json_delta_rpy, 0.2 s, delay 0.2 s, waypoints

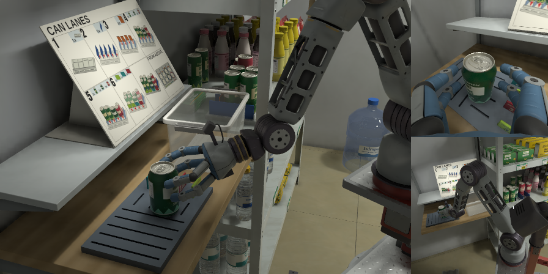R 906 -261 99, 82 -47 -34, -49 -87 0, 75, tips 18 -46 146, 18 45 146, -18 45 147, -18 -46 147. Base. Camera 1387 407 600, -59 -68 -44, -75 66 -1

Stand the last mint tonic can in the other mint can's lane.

{"arm": {"position": {"x": 8.8, "y": -5.1, "z": -2.0}, "rotation": {"roll": 0.2, "pitch": -0.3, "yaw": 0.4}, "grip": 0.58, "thumb": {"thumb_x": 0.0, "thumb_y": 2.0, "thumb_z": 0.0}, "index": {"index_x": 0.0, "index_y": -2.0, "index_z": 0.0}, "middle": {"middle_x": 0.0, "middle_y": -2.0, "middle_z": 0.0}, "ring": {"ring_x": 0.0, "ring_y": 2.0, "ring_z": 0.0}}, "base": {"forward": 0.0, "left": 0.1, "turn_left": 0.0}}
